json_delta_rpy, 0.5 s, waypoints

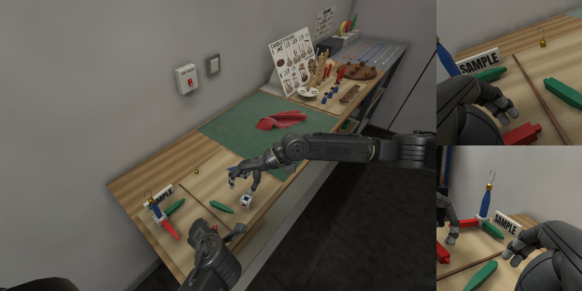R 482 111 938, -20 49 -85, 63 73 27, 42, tips 13 12 104, 20 67 105, 5 67 105, -8 34 55, -18 33 50. L 420 243 889, 25 -33 -91, -89 -45 -7, 31, tips 12 -18 104, 20 -61 106, 5 -61 105, -9 -33 56, -18 -33 50. Camera 151 293 1460, 70 -25 -67, -40 -91 -7

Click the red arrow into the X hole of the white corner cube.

{"right": {"position": {"x": -0.1, "y": -0.2, "z": 0.2}, "thumb": {"thumb_x": 0.0, "thumb_y": 0.3, "thumb_z": 0.0}, "index": {"index_x": -0.3, "index_y": 0.7, "index_z": 0.1}, "middle": {"middle_x": 0.0, "middle_y": -0.2, "middle_z": 0.0}, "ring": {"ring_x": 0.0, "ring_y": 0.2, "ring_z": -0.6}, "little": {"little_x": -0.1, "little_y": -0.1, "little_z": -0.7}}, "left": {"position": {"x": 5.6, "y": -2.0, "z": -18.5}, "rotation": {"roll": 0.0, "pitch": -0.1, "yaw": -0.1}, "thumb": {"thumb_x": -0.1, "thumb_y": -0.2, "thumb_z": 0.0}, "index": {"index_x": 0.2, "index_y": 0.3, "index_z": 0.1}, "middle": {"middle_x": -0.1, "middle_y": -0.3, "middle_z": 0.2}, "ring": {"ring_x": 0.0, "ring_y": 0.1, "ring_z": 0.0}, "little": {"little_x": 0.3, "little_y": 0.4, "little_z": -0.4}}}
